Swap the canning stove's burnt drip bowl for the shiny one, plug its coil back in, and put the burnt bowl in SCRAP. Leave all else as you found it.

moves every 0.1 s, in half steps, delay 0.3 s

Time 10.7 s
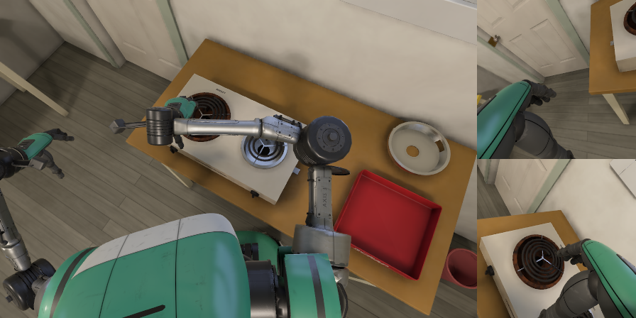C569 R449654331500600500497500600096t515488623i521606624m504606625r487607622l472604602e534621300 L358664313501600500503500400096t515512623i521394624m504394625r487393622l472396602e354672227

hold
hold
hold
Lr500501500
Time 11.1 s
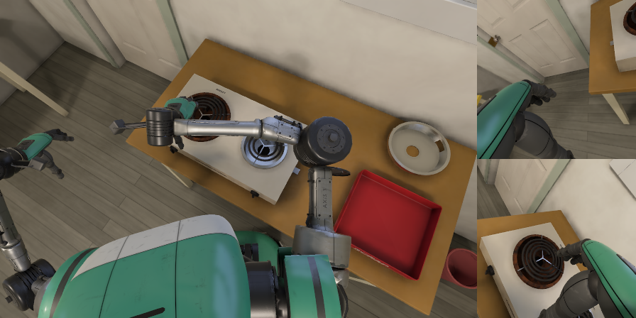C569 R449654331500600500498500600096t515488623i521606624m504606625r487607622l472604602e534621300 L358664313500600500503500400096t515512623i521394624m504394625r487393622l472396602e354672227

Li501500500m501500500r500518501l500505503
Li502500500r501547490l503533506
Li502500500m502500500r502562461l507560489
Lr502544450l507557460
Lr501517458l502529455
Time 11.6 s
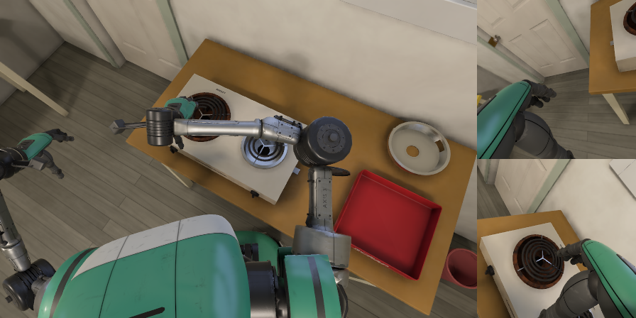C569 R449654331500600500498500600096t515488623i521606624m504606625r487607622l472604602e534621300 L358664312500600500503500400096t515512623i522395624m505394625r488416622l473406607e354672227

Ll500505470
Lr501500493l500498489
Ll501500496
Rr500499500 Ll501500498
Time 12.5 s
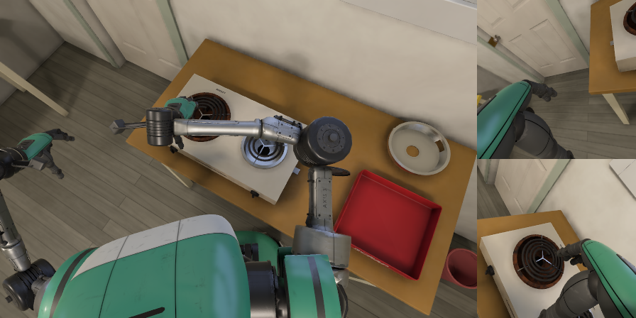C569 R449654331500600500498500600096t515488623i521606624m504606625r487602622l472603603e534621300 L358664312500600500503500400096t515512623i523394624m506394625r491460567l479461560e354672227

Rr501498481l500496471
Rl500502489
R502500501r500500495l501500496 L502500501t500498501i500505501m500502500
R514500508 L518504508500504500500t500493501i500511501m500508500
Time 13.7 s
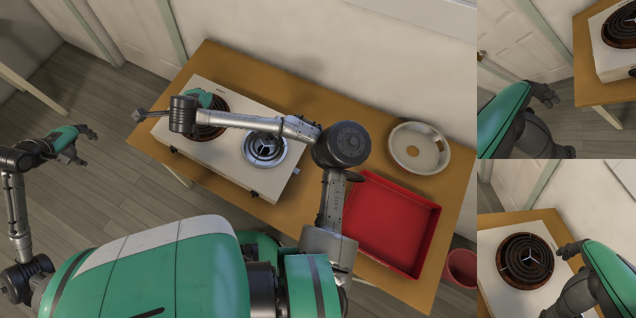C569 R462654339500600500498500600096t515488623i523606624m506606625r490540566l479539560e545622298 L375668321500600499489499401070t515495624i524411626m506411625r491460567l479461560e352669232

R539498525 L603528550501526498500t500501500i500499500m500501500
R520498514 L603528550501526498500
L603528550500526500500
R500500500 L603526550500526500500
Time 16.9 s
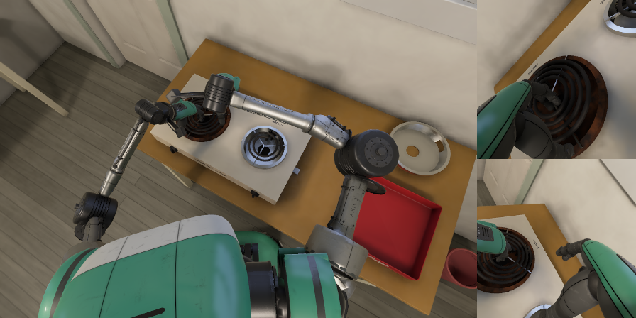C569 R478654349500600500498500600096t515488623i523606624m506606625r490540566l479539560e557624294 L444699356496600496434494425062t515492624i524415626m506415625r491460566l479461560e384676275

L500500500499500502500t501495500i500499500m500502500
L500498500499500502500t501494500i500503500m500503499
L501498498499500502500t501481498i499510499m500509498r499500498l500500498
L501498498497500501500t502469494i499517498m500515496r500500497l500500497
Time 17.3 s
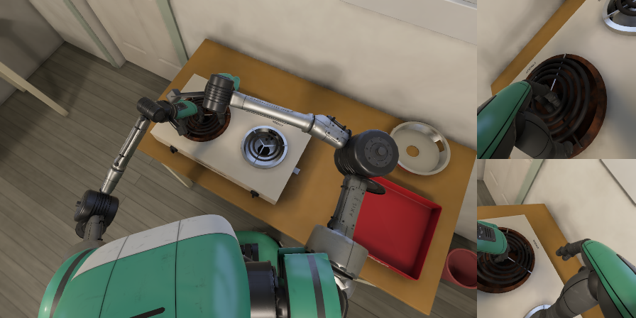C569 R478654349500600500498500600096t515488623i523606624m506606625r490540566l479539560e557624294 L444699356494600494434491425055t514489624i524418626m506421626r491460566l479461560e385675276

Lt503466492i498518497m499517495
L500498500500500500500t503465491i499520497m499518495r500500497l501500497
R501498498 Lr500500497
Ll501499498
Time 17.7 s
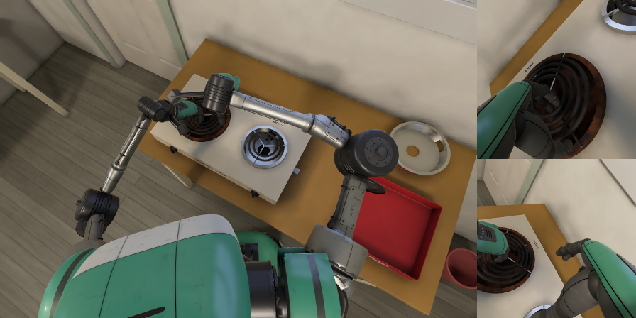C569 R478654349500600500498500600096t515488623i523606624m506606625r490540566l479539560e557624294 L444699356493599491434489426050t515486624i524420626m507423625r490460564l479461557e386675277

Lr500500497l500500498
hold
Lr500499497l500500498
L503494499
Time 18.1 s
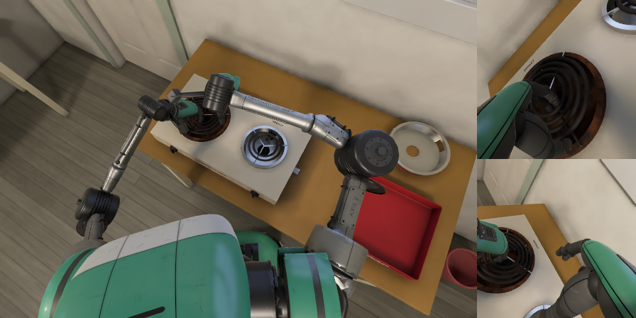C569 R478654349500600500498500600096t515488623i523606624m506606625r490540566l479539560e557624294 L444700356492599491434488426048t515485624i524421625m506425625r491460561l480461555e386675277

hold
Li498519496m500514495r499499499l500499499
hold
hold
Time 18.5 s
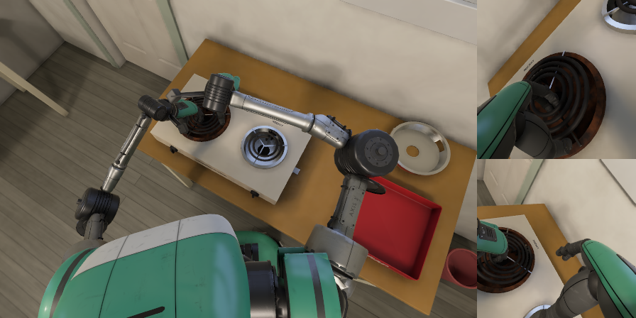C569 R478654349500600500498500600096t515488623i523606624m506606625r490540566l479539560e557624294 L444699356492599491434488426046t515485624i524421625m506426625r491459557l479460552e386674277

L499490497500500500500t502465491r500499499l500499499
L498486492499500502500
L494488487t503465489i499522496m499514496r500499499
L487496479t503472491i499524496l500499500
L481498468
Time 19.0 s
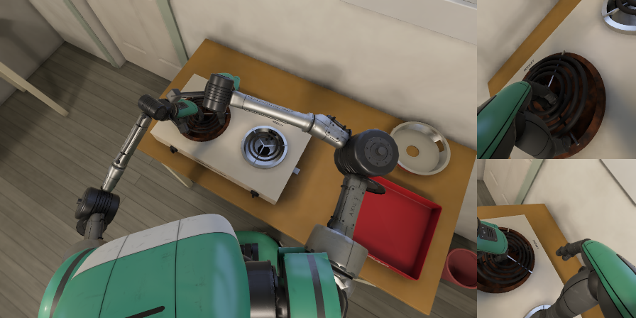C569 R478654349500600500498500600096t515488623i523606624m506606625r490540566l479539560e557624294 L444698355492599490435487425033t514476623i523423624m506433623r490458556l478459551e386674278

L480498463t502479493i498520496
L477498459
L478490462t504476493
L485472470
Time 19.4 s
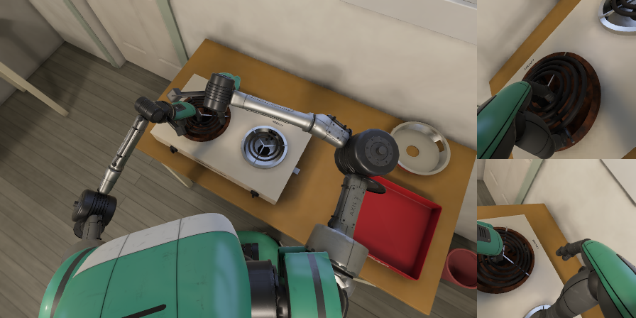C569 R478654349500600500498500600096t515488623i523606624m506606625r490540566l479539560e557624294 L442698352491599491435487425028t514472622i524424625m506435623r490457556l478458551e384675276

L490448481501500498500
L493430492502500497500
L491422499
L475422511503496499500
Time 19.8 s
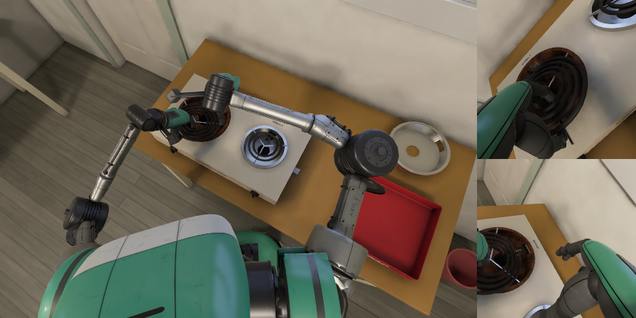C569 R478654349500600500498500600096t515488623i523606624m506606625r490540566l479539560e557624294 L438693345491599491435487425028t513473622i524425624m506435623r490457556l478458551e378675271

L457422522503492499500
L437428533501490498500
L425432537501488498500
L420436539502486501500
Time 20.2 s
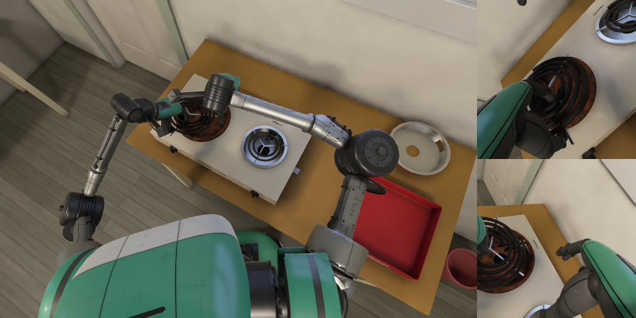C569 R478654349500600500498500600096t515488623i523606624m506606625r490540566l479539560e557624294 L433678346492599492436489424028t513473622i524425624m506435623r490457556l478458551e377669275

R498502499 L420436539502486501500
R487518502493502500500 L420434539502486501500
R473538503487502499500 L419434541502486501500
R455564506478504499500 L419436541502488501500
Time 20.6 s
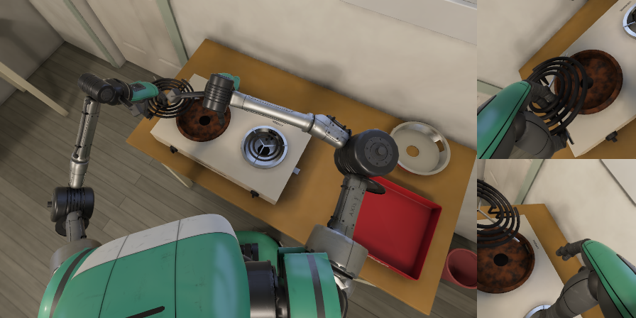C569 R478654349500600500498500600096t515488623i523606624m506606625r490540566l479539560e557624294 L418665354493599491443488419028t513473622i524425624m506435623r490457556l478458551e374661278

R440582507472504500500 L419436541502488501500t505475492i498519497m500507498
R432592509468506503500 L422438538502488501500
R432594509468506503500 L426440536502486501500
R435592509469506501500 L443452527503490499500
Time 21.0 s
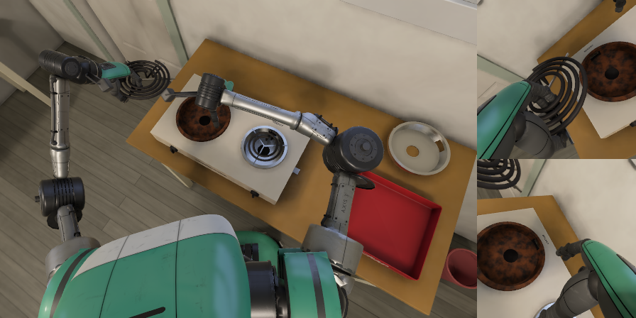C569 R470665350500599486500514599096t515488623i523606624m506606625r490540566l479539560e548628298 L402653362493599490450488414028t514473622i524425624m506435623r490457556l478458551e374651282

R440584507472504500500 L458464520503492499500
R452566507478504501500 L478480510
R467546504486504501500 Lt503477493
R485524503
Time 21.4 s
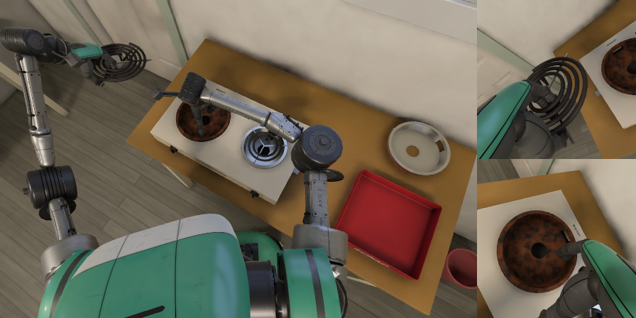C569 R458682351499594467503533594096t515488623i523606624m506606625r490540566l479539560e535634301 L391645367495599489456488411028t515472622i524424625m506435623r490457556l478458551e375643285

R496506500
hold
R501498498 L501496498503500499500
hold
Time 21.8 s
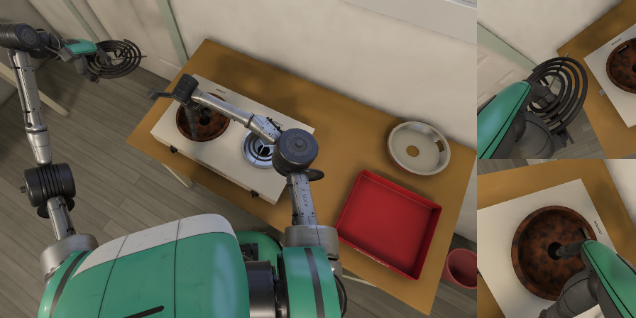C569 R452690351498591458505542591096t515488623i523606624m506606625r490540566l479539560e523638301 L389643369494599489457488411028t514472622i524424625m506435623r490457556l478458551e375640285

hold
R500520500
R502542501
R502560501
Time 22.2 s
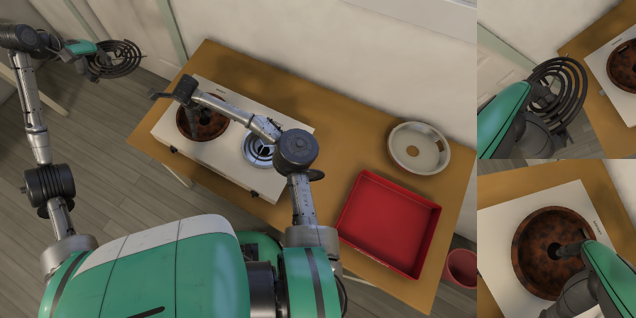C569 R452690351498591459505541591096t515488623i523606624m506606625r490540566l479539560e523638301 L389643369494599489457488410028t514472622i524424625m506435623r490457556l478458551e375640285

R503562502500498500500
R502558501
R502548501
R501538498
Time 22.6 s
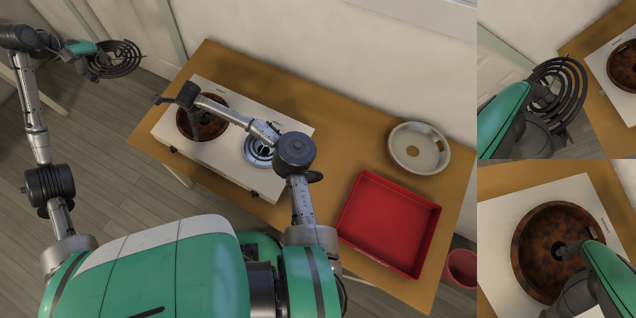C569 R452699352498591458505542591096t515488623i523606624m506606625r490540566l479539560e523641301 L389643369494599489457488410028t514472622i524424625m506435623r490457556l478458551e375640285

R503528499
R501516498
hold
Rt500504501
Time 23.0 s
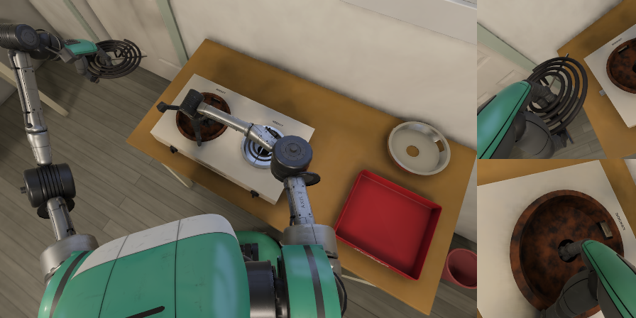C569 R452708352498591458504542591096t515487623i523606624m506606625r490540566l479539560e522646300 L389643369494599489457488410028t514472622i524424625m506435623r490457556l478458551e375640285

Rt500505502
Rt500506502
R501500498t500510503i500492501m500495500
R501496498
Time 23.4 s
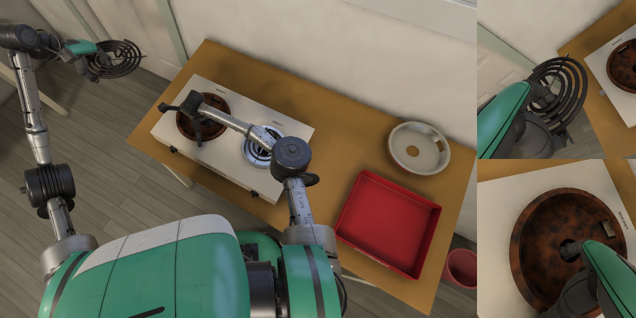C569 R452709352498591458504542591096t515484621i523606624m506606625r490540566l479539560e522646300 L389643368494599489457488410028t514472622i524424625m506435623r490457556l478458551e375640285

R501496498i501493501m500495500
R501496498t500510503i501500500m500495500
R500496500t500504502m500495500
Rm500495500
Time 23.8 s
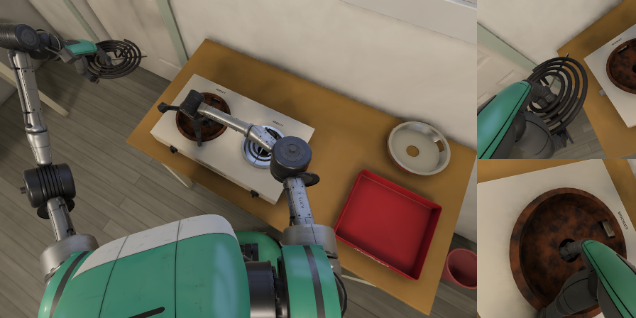C569 R452709352498591458504542591096t515487622i523598625m506602625r490540566l479539560e522646300 L389643368494599489457488410028t514472622i524424625m506435623r490457556l478458551e375640285

R502498501m500495500
Rm500495500
R501496498t500502500m500495500
Rt500506502i500497501m500498500l500500499
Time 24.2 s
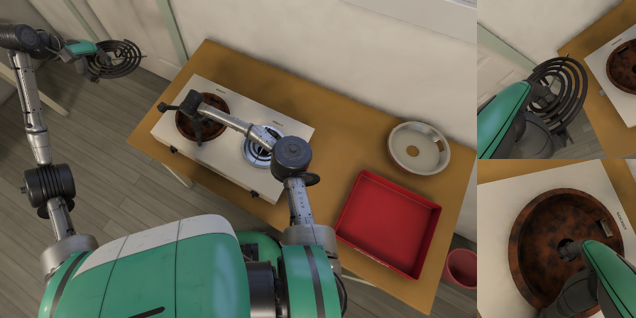C569 R452708352498591458504542591094t515488623i524599625m506596625r490540566l479539560e522646300 L389643368494599489457488411028t514472622i524424625m506435623r490457556l478458551e375640285

R500496500t500514503i499493501m500495500r500501498l500500498
Rt501522504i499489501m500491499r500500497l501500497
Rt501523504i499490501m500490499
Rt501524504i500489501m500488499r500500497l501501497
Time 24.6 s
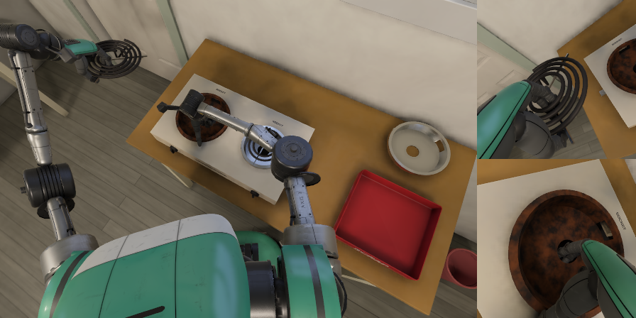C569 R452708352498591458504542591090t515490624i524597626m506593625r490540565l478539559e522646300 L389643369494599489457488411028t514472622i524424625m506435623r490457556l478458551e375640285

Ri500489501r500500497 Lt504477493i498521495m500507498
R500496500t500523503l501500498
R501478498t500523503i501490501m499493499r500500497l500500498
R501454498
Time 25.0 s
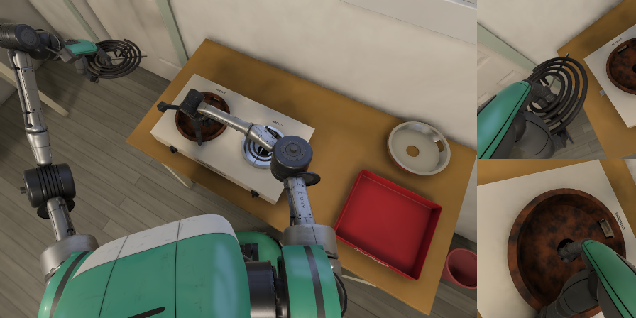C569 R453707352498591458504542591084t515493625i523594626m507588625r490540562l479540556e522646300 L389643368494599489457488411028t514472622i524424625m506435623r490457556l478458551e375640285

R500432500i501489501r500501497l500500498
R503420499
R512418495500504500500t500520503m499493500r500501498l500501498
R528422488500512500500e534476501
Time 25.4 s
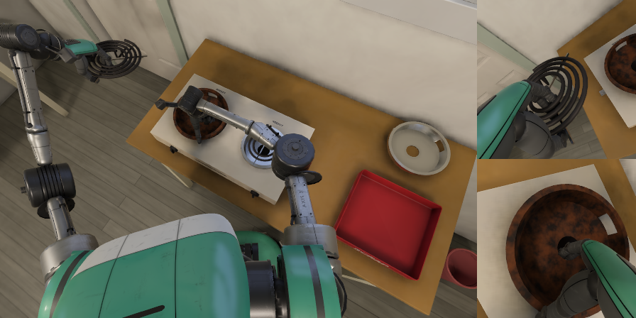C569 R453700352498591458504542591081t515495625i523595625m507588625r490540559l479540553e523642301 L389643369494599489457488411028t514472622i524425624m506435623r490457556l478458551e375640285

R560444480500522500500
R589466471500532500500r500501499l500501499
R608482465500540500500
R611488460500542500500
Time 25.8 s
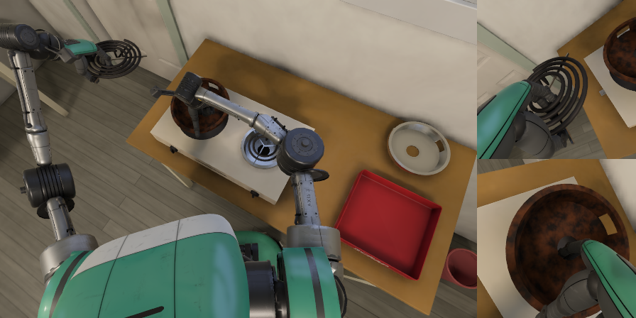C569 R456687351496591458509542590082t514494625i523594625m507588625r490541557l478541552e526637301 L389643369495599489457488411028t514472622i524425624m506435623r490457556l478458551e375640285

R611492460498542499500t501520503r499502499
R609494459498540499500
R607496458498540499500
R607498456498542499500
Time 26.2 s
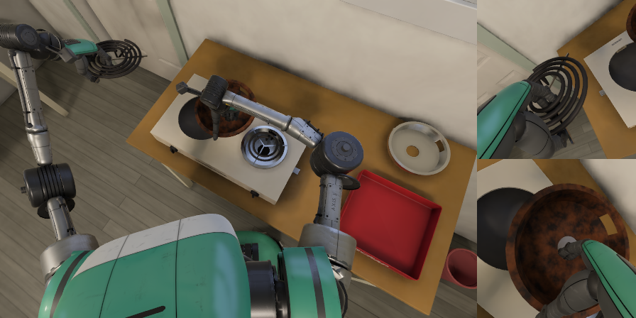C569 R476683344485591462532541585082t514494625i523594625m507588625r490542556l478541551e546637298 L389643369495599489457488411028t514472622i524425624m506435623r490457556l478458551e375640285

R608498454498542499500
R608500454498542499500
R606500453500540500500
R604502452498540499500
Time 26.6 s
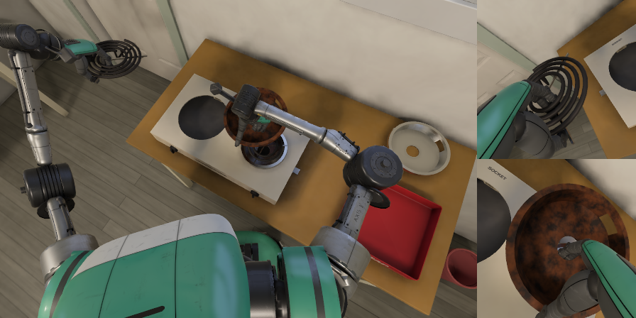C569 R500682335473591468558542570082t514495625i523594625m507588625r489543555l478542551e570638287 L389643369495599489457488411028t514472622i524425624m506435623r490457556l478458551e375640285

R604504449498540499500
R602508448498542499500
R601510445498542499500
R601510445499542497500
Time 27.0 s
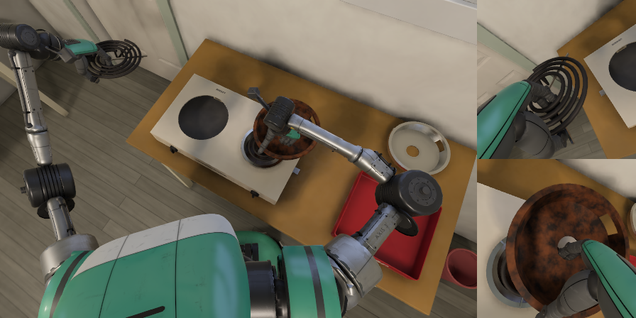C569 R520683326465591477575542551082t514495625i523594625m507588625r489543555l478542551e585637271 L389643369495599489457488411028t514472622i524425624m506435623r490457556l478458551e375640285

R600512443499540497500t502519503i501489501m498493500
R597512441500540500500
R595514440500540500500
R595514440498540499500
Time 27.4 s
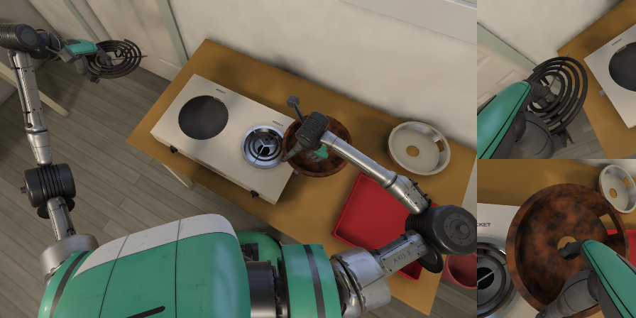C569 R540685315460591487587542528082t514495625i523594625m507588625r489543555l478542551e595635252 L389643369495599489457488411028t514472622i524425624m506435623r490457556l478458551e375640285

R595516440499540497500
R593516439499540497500
R593516436498540499500e493480404
R592516433498540499500t500519503i502489501e487484402
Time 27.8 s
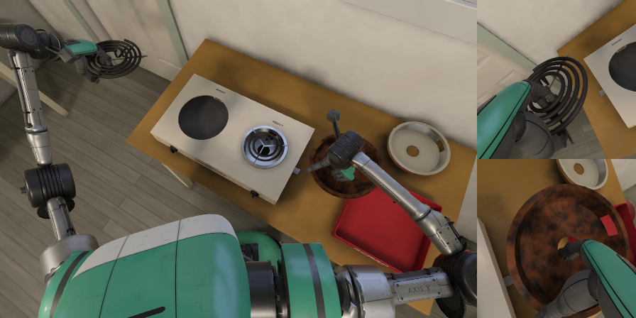C569 R559689304458591499591542502082t515494625i523594625m506588625r489543555l478542551e599631230 L389643369495599489457488411028t514472622i524425624m506435623r490457556l478458551e375640285

R591514435500542500500
R590516432499542497500
R587514437499540497500
R581514440499536497500e477486440
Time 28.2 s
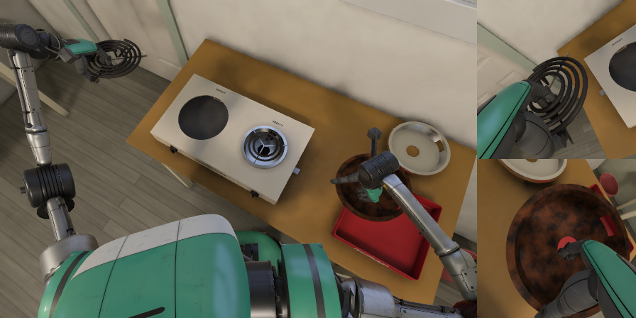C569 R576692293459591509588542480082t515494625i524594625m506588625r489543555l478542551e598627215 L389643369495599490457488410028t514472622i524425624m506435623r490457556l478458551e375640285

R566510450500528500500e480494458 Lt505477494m499507499
R546506464500520500500e487496471
R524502482498512499500
R508500493t499519503i501490501
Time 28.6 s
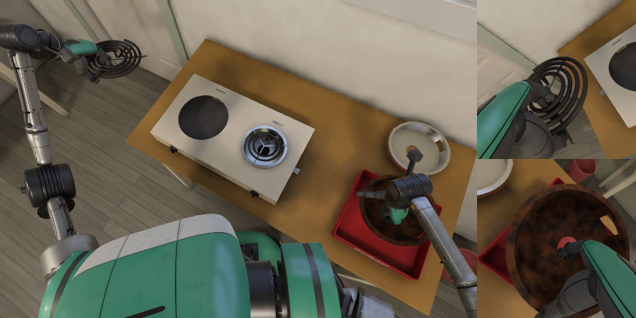C569 R594695280463591521579542455082t515494625i524594625m506587625r489543555l478542551e592623198 L389643368495599489457488411028t515473622i524425624m506435624r490457556l478458551e375640285

R501500498499500497500
hold
hold
R497514501502502497500
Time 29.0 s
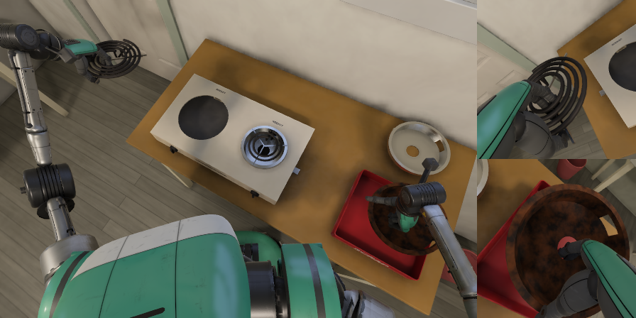C569 R597696278464591522576542451082t515494625i524594625m506588625r489543555l478542551e591623196 L389643369494599489457488411028t516474623i523426624m506435625r490457556l478458551e375640285

R496532500505502496500
R496548500 Lt502476493
R497552498503502499500
R499550497t501518503m498494500e506508513
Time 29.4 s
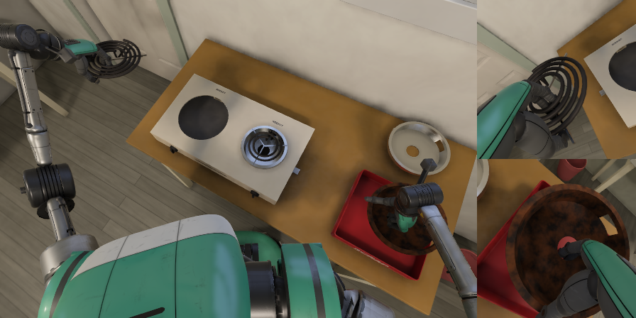C569 R597699278466591524577541451082t514494625i524594625m506588625r489543555l478542551e592623196 L389643368494599489457488410028t516474623i523426624m506435625r490457556l478458551e375640285

R501544498
R501534498
R501524498
R501512498
